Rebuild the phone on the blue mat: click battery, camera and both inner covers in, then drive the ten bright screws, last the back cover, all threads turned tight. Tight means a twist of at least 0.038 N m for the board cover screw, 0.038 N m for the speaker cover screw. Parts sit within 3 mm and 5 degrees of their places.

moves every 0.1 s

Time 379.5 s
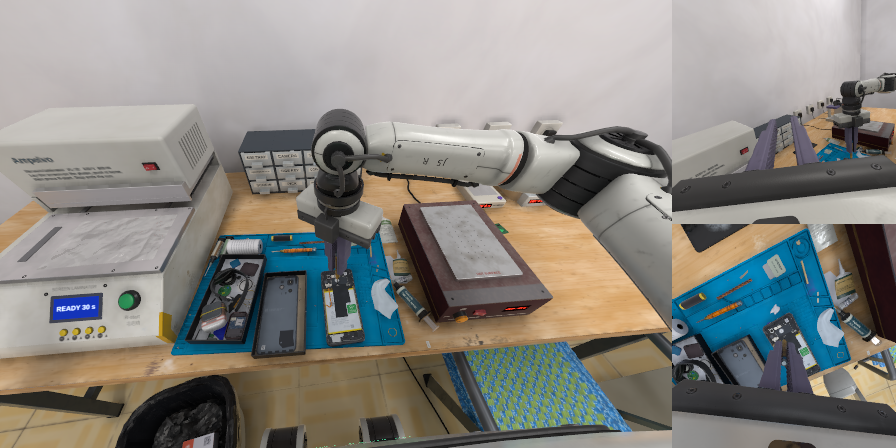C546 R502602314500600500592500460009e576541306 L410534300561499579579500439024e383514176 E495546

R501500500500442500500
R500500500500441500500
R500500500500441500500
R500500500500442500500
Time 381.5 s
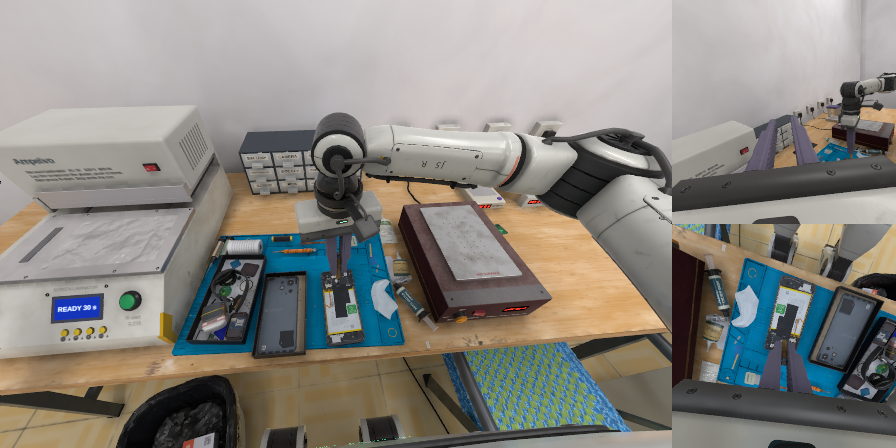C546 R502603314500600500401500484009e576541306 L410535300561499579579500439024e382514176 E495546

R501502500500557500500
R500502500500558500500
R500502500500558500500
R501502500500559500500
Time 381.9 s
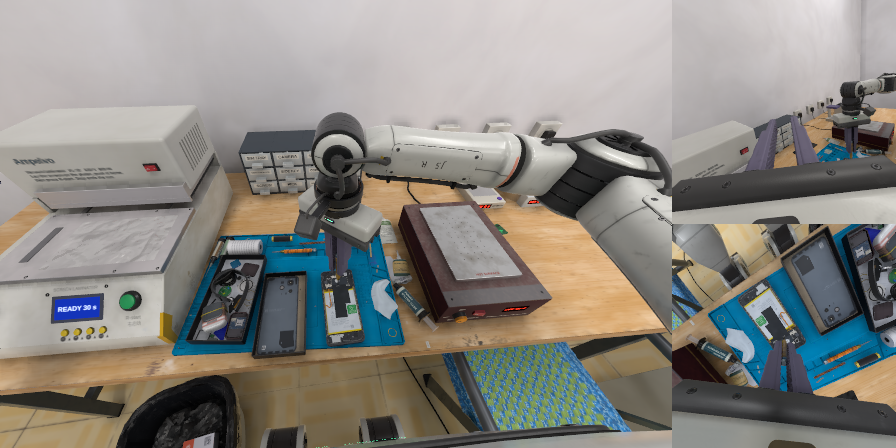C546 R502603314501600500424500566009e576542306 L410535300561499579579500439024e382514176 E495546

R501502499500559500500
R501502499500559500500
R500502500500559500500
R500502500500558500500e501497500
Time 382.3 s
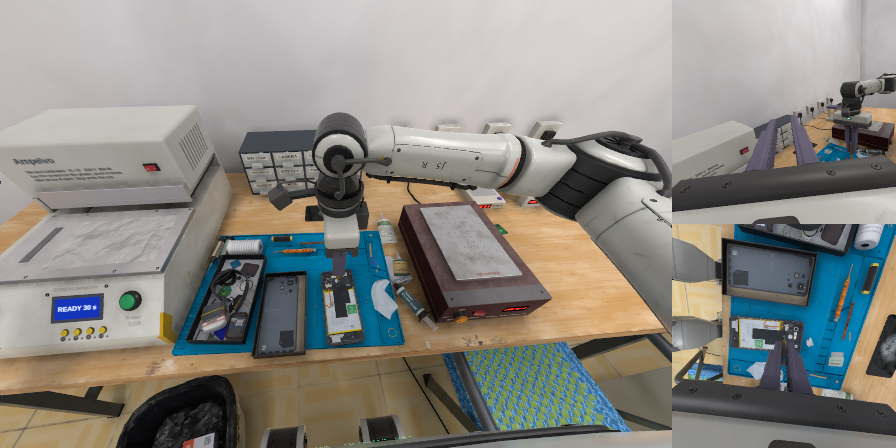C546 R502603314500600500504500600009e576542306 L410535300561499579579500439024e382514176 E495546

R500501499500558500500
R501501499500559500500
R500501500500559500500
R500501500500558500500
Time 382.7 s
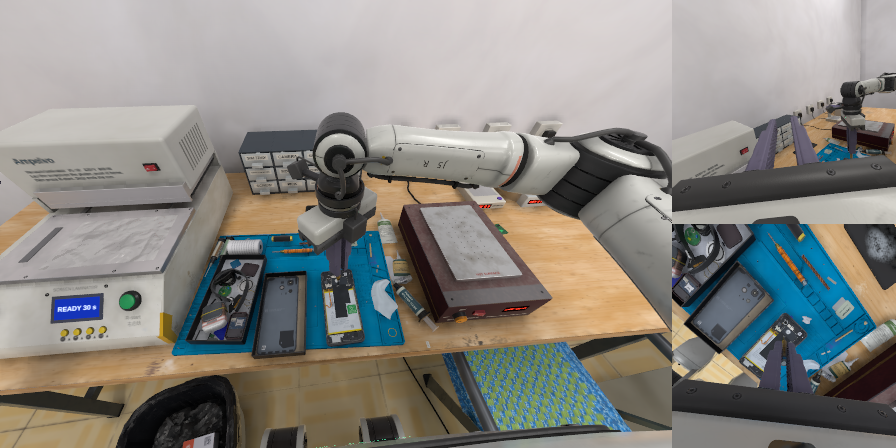C546 R502603314500600500580500560009e576541306 L410535300561499579579500439024e382514176 E495546

R500501499500558500500
R500501499500559500500
R499501500500559500500
R499501500500558500500
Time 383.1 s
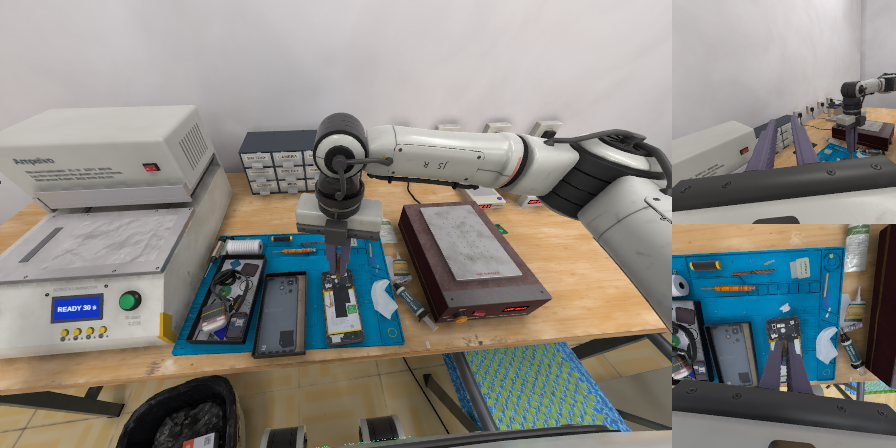C546 R502603314500600500597500475009e576542306 L410535300561499579579500439024e382514176 E495546

R500501500500558500500
R500501500500559500500
R500501501500559500500
R500501501500554500500
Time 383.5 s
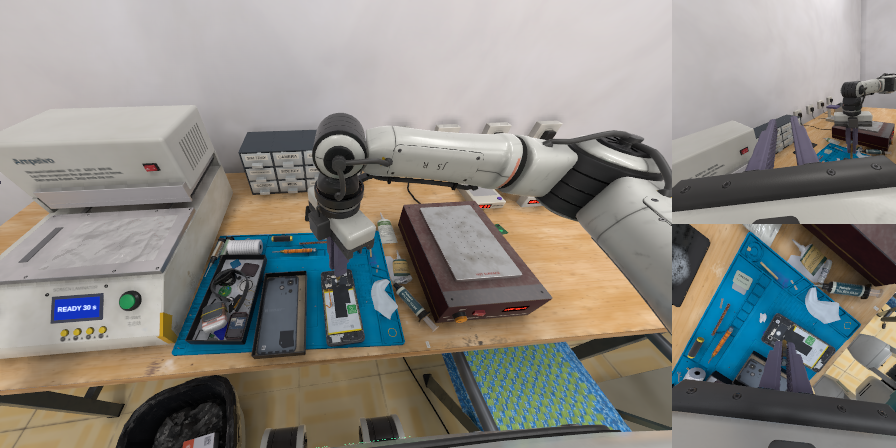C546 R502603314500600500541500409009e576542306 L410535300561499579579500439024e382514176 E495546

R500501501500534500500
hold
R500501500
R500501500500500500500
hold
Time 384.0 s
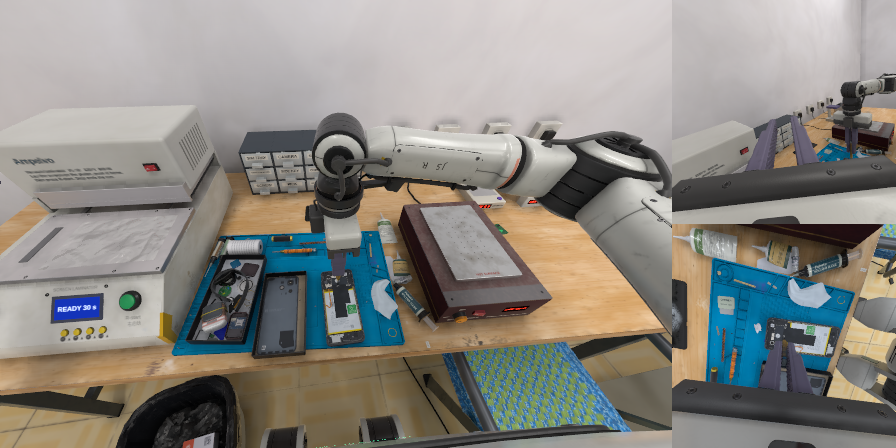C546 R502603314500600500512500401009e576542306 L410535300561499579579500439024e382514176 E495546

hold
R500500500
R499498500500495500500
R499498500500475500500
R500499500500453500500
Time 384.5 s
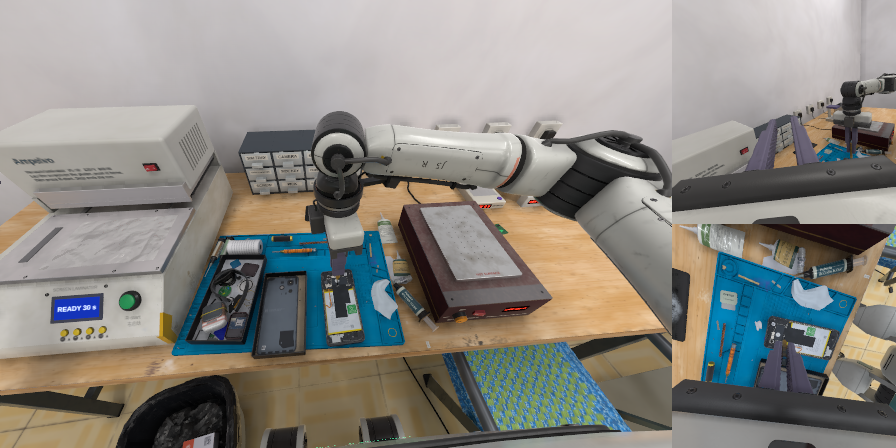C546 R501603314500600500520500402009e576542306 L410535300561499579579500439024e382514176 E495546

R500500500500443500500
R500500500500442500500
R500500500500442500500
R501500500500442500500
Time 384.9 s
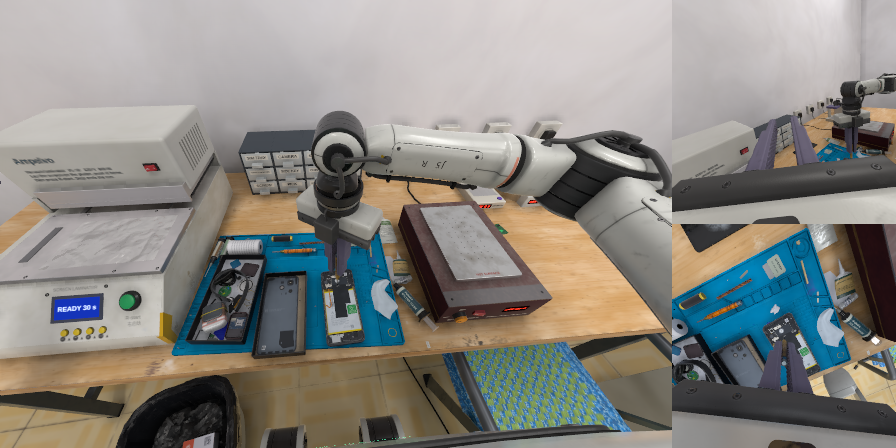C546 R501603314500600500592500460009e576542306 L410535300561499579579500439024e382514176 E495546

R501500500500441500500
R501500500500441500500
R500500500500442500500
R500500501500442500500
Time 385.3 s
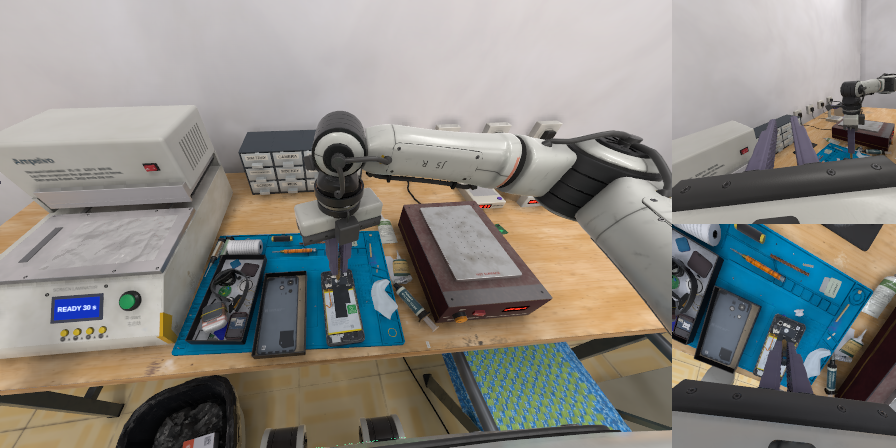C546 R502603314500600500589500546009e576542306 L410535300561499579579500439024e382514176 E495546

R500500501500442500500
R501500501500441500500
R500500500500441500500
R500500500500442500500
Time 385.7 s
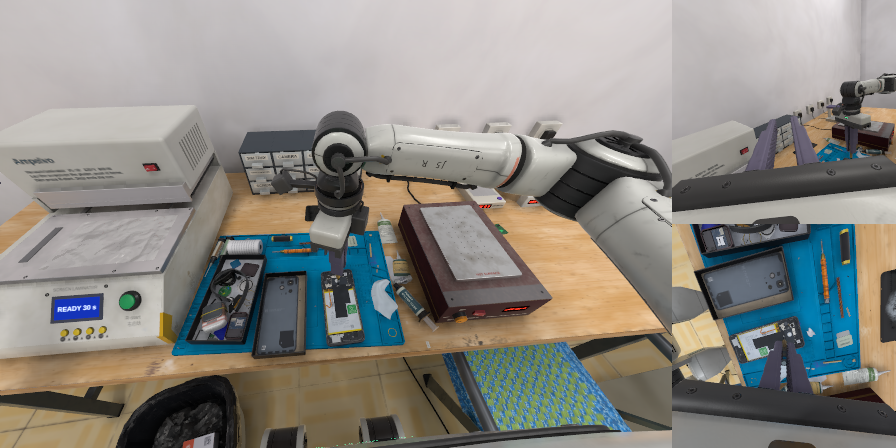C546 R502603314500600500520500598009e576542306 L410535300561499579579500439024e382514176 E495546

R500500500500442500500
R500500501500442500500
R500500501500441500500
R500500500500441500500
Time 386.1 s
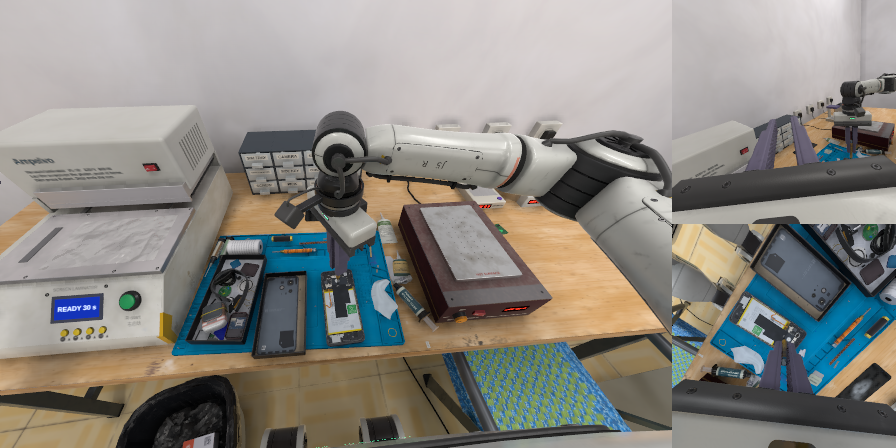C546 R502603314500600500436500577009e576542306 L410535300561499579579500439024e382514176 E495546

R500500500500442500500
R499500500500442500500
R499500500500442500500
R500500500500446499500
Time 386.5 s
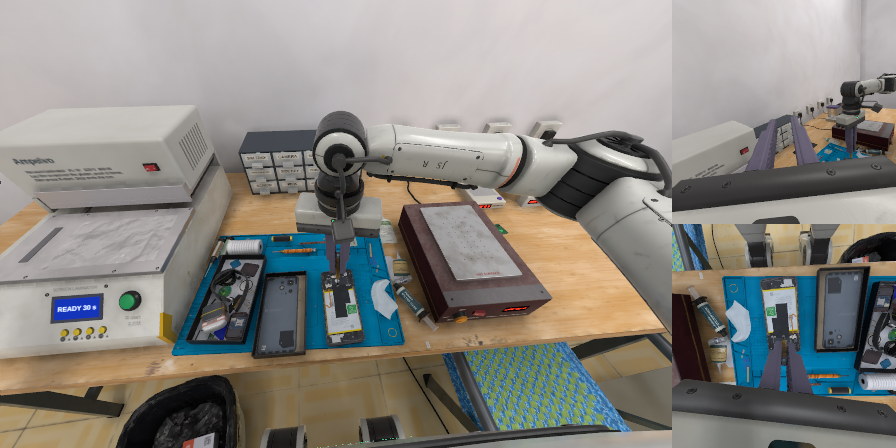C546 R502603314500600500400500499009e576542306 L410535300561499579579500439024e382514176 E495546

R500501500500466499500
R500502500500492500500
R501502500500523500500
R501502500500547500500
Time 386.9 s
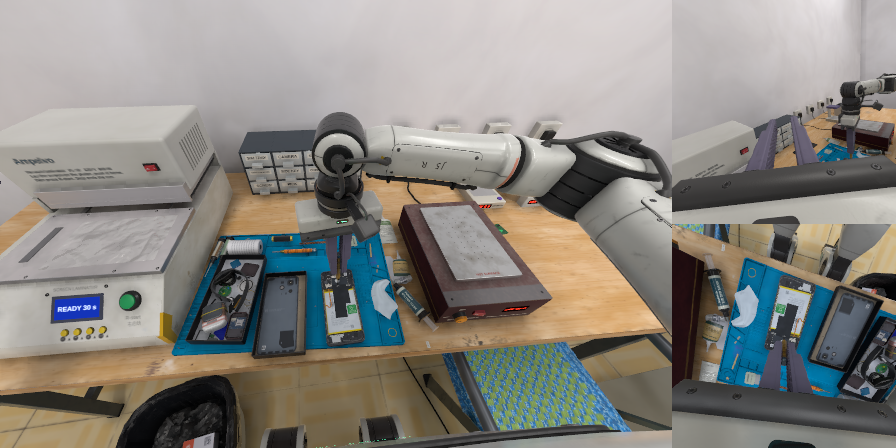C546 R502603314500600500403500476009e576542306 L410535300561499579579500439024e382514176 E495546

R501502500500557500500e500498500
R501502500500558500500
R501502499500559500500
R500502499500559500500
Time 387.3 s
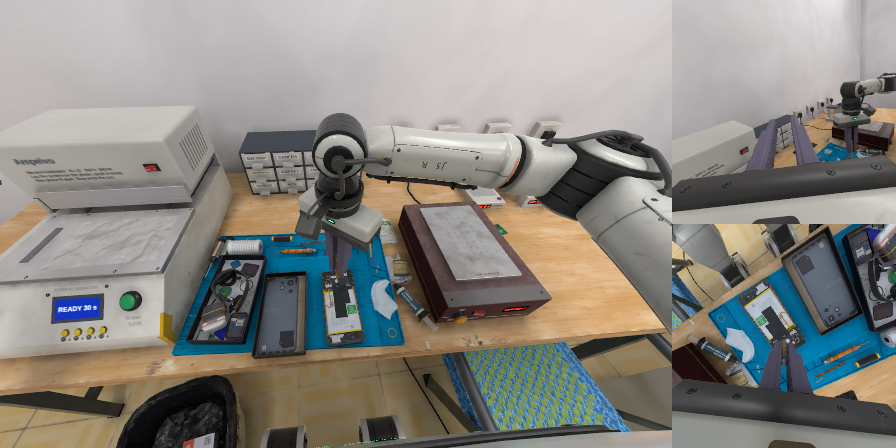C546 R502603314500600500425500566009e576542306 L410535300561499579579500439024e382514176 E495546

R500502499500559500500
R500502500500559500500
R501502500500559501500
R500502499500559501500
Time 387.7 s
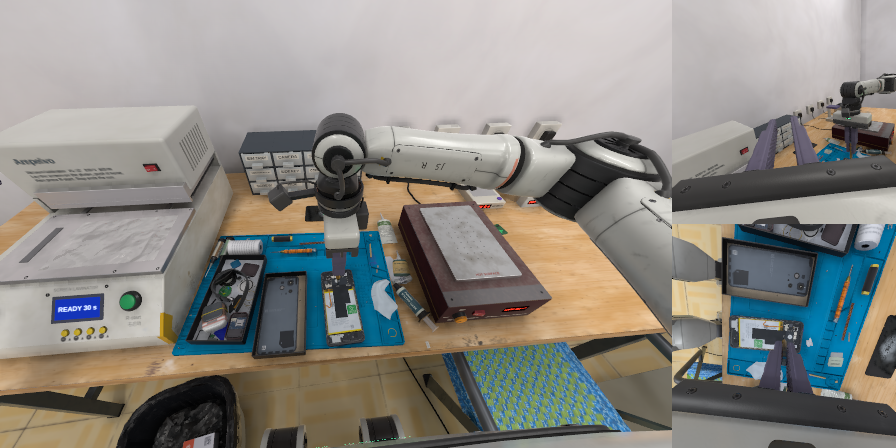C546 R502603314500600500503500600009e577543306 L410535300561499579579500439024e382514176 E495546

R500502499500559500500
R500502499499559500500
R500501500499559500500
R500501500500559500500
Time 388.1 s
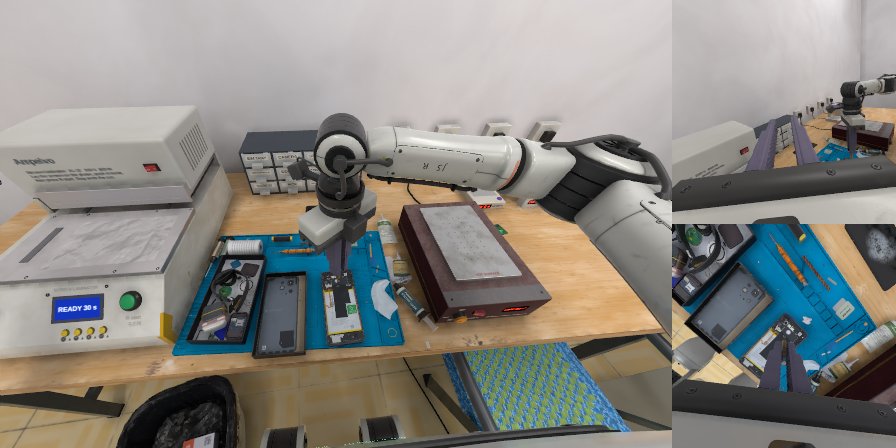C546 R502603314500600500580500560009e577543306 L410535300561499579579500439024e382514176 E495546

R500501499500559500500
R499501499500559500500e501498500
R499501500500559500500
R499501500500558500500
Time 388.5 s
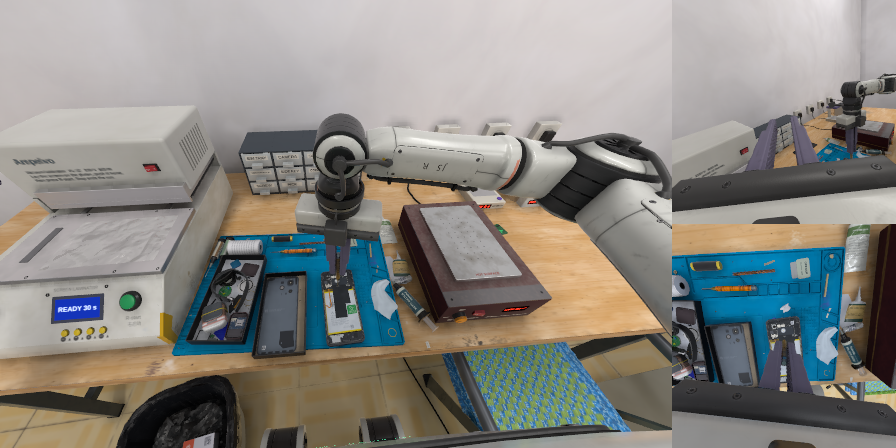C546 R502603314500600500597500475009e576543306 L410535300561499579579500439024e382514176 E495546

R500501500500558500500
R500501500500559500500
R500501500499559500500
R500501500499554500500
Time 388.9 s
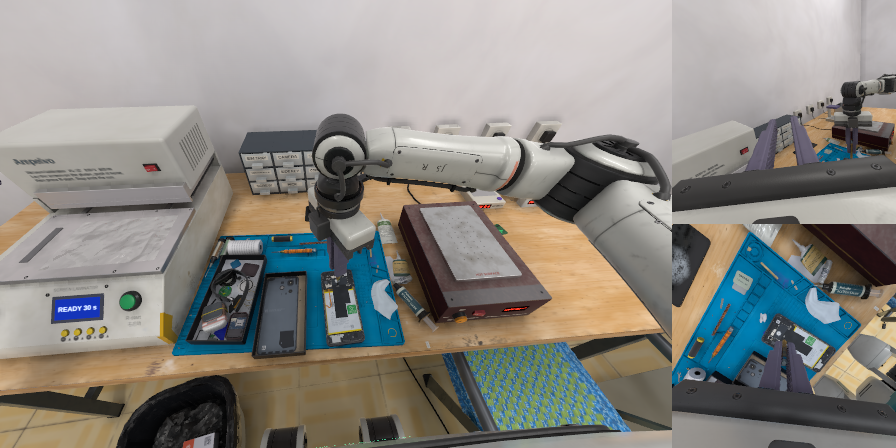C546 R502603314500600500551501414009e576543306 L410535300561499579579500439024e382514176 E495546

R500501500500534500500
hold
hold
hold
R499500500
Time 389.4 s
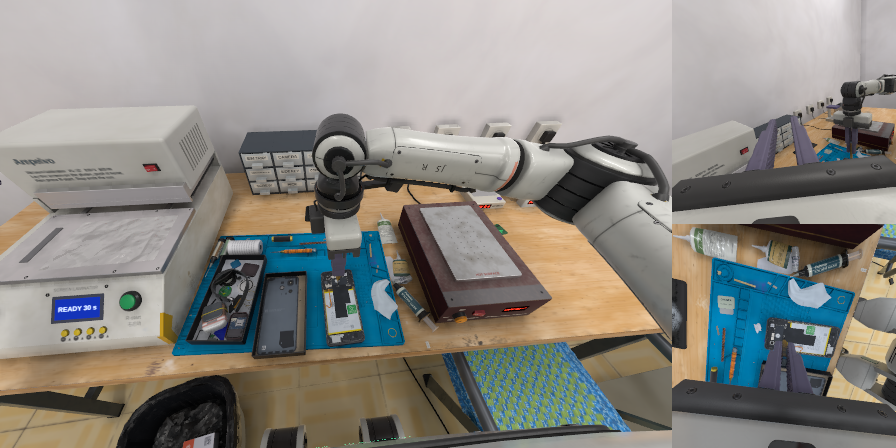C546 R502603314500600500513500401009e576544306 L410535300561499579579500439024e382514176 E495546

R499498501500496500500
R500498500500475500500
R500499500500453500500
R500500500500444500500
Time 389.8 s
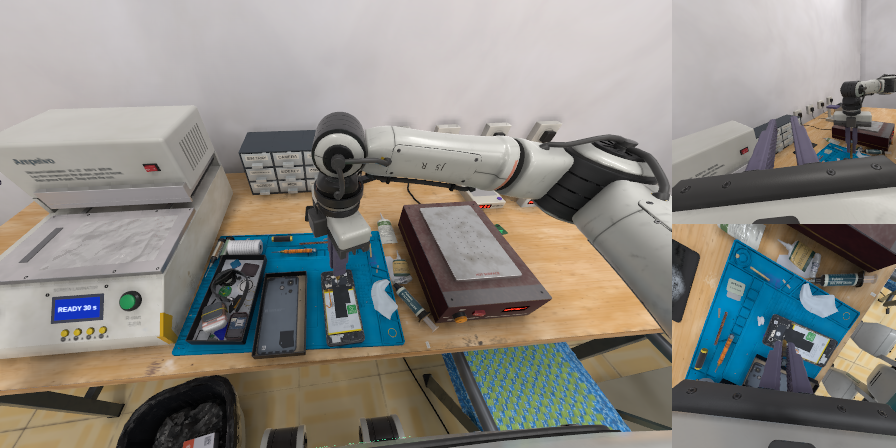C546 R502603314500600500538500408009e576543306 L410535300561499579579500439024e382514176 E495546

R500500500500442500500
R500499500500442500500
R501499500500442500500
R501500500500442500500
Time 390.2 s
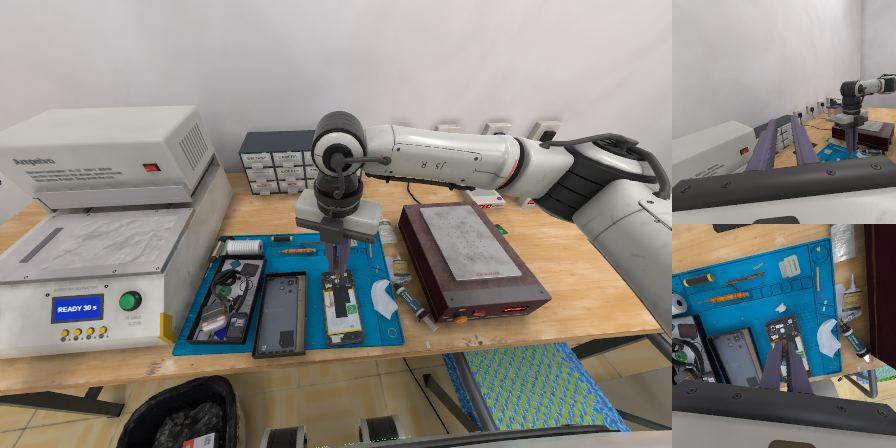C546 R502603314500600500598500481009e576543306 L410535300561499579579500439024e382514176 E495546

R500500500500441500500
R500500501500441500500
R500500501500442500500
R501500501500442501500
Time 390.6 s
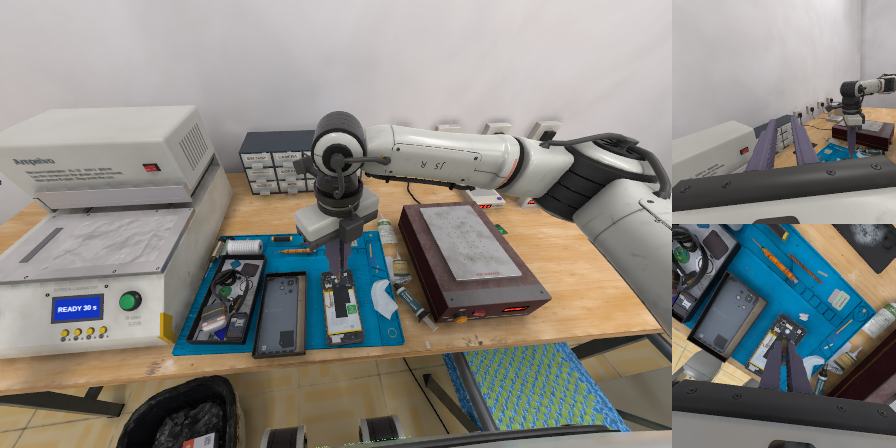C546 R502603314501600500576500565009e576543306 L410535300561499579579500439024e382514176 E495546

R501500500500442501500
R500500500500442500500
R500500500500441500500
R500500501500441500500
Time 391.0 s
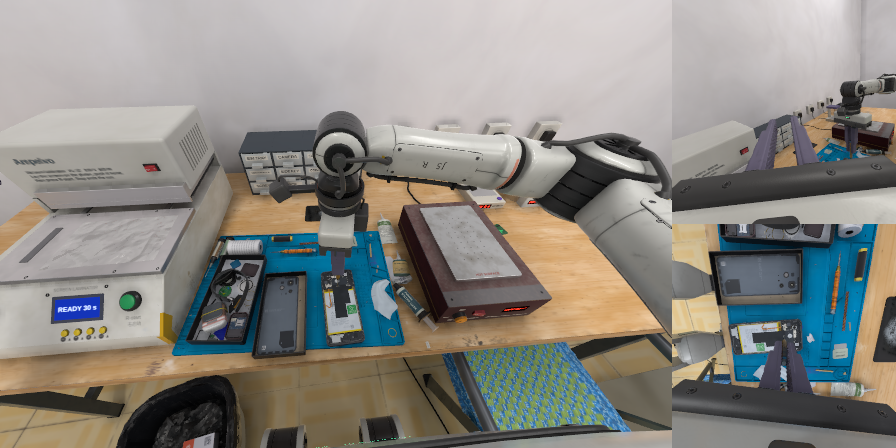C546 R502603314500600500498500600009e576543306 L410535300561499579579500439024e382514176 E495546

R500500501500442500500
R500500500500442500500
R499500500500441500500
R499500500500441500500
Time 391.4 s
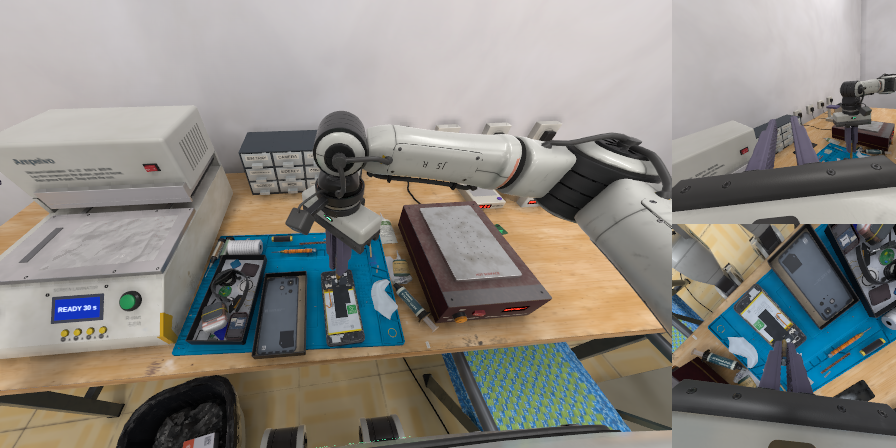C546 R502603314500600500421500561009e576543306 L410535300561499579579500439024e382514176 E495546

R500500500500442500500
R500500500500442500500
R500500500501446500500
R500501500501466500500
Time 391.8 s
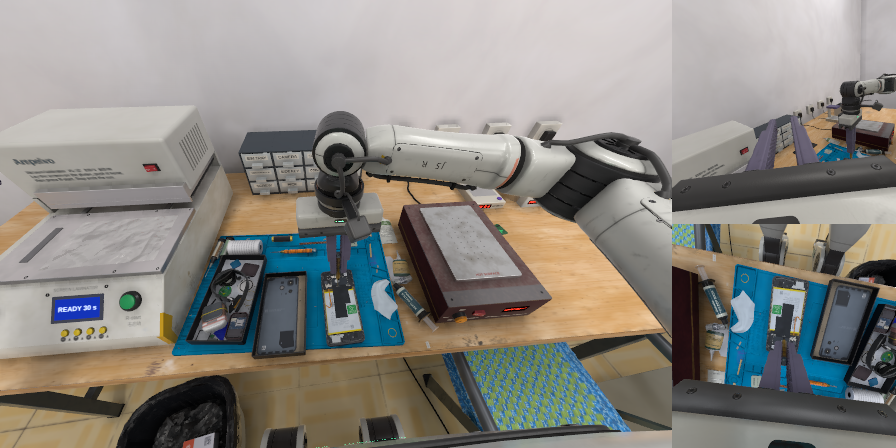C546 R502603314500600500402500479009e576543306 L410535300561499579579500439024e382514176 E495546

R500503500500492500500
R500503500499523500500
R501501500500547500500
R501502499500557500500e500498500
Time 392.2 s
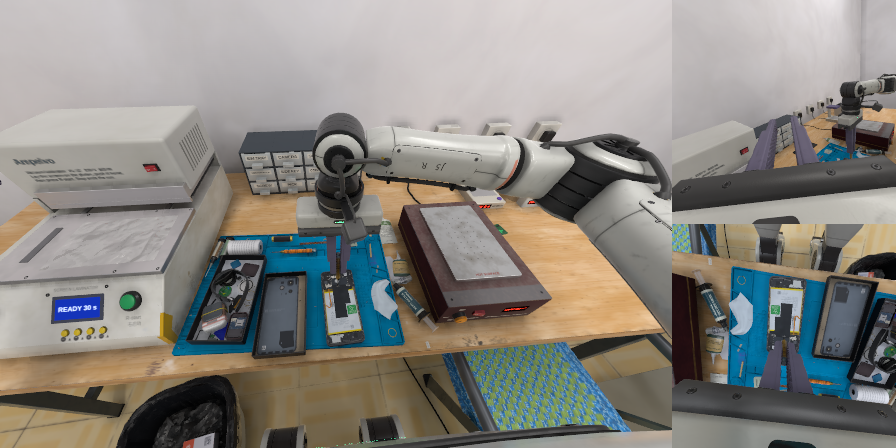C546 R502603314500600500400500494009e576543306 L410535300561499579579500439024e382514176 E495546

R501502499500559500500
R501502500499559500500
R500502500499559500500
R500502499500559500500
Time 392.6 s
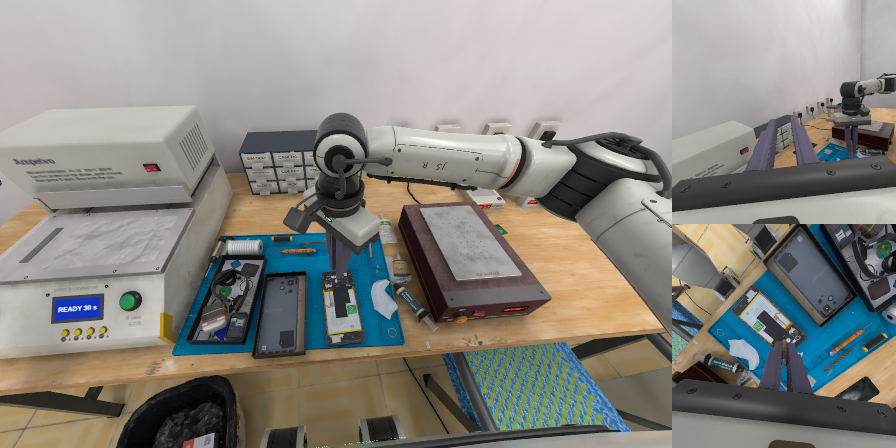C546 R502604314500600500441500580009e576543306 L410535300561499579579500439024e382514176 E495546

R500502499500559500500
R501502499500560500500
R501502500500560500500
R500502500500559500500
